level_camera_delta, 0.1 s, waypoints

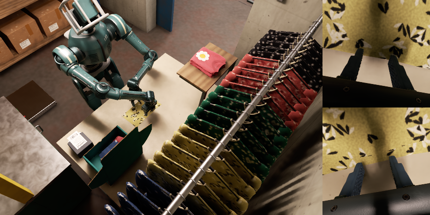R -49 1462 895, -5 100 5, 66 -1 75, 46. L -145 1462 974, 5 100 -4, -65 0 -76, 46. Base. Camera 1501, 2 84 54, 100 -3 0

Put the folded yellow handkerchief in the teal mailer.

R499500500500500500500 L500500500500500500500 B500501500
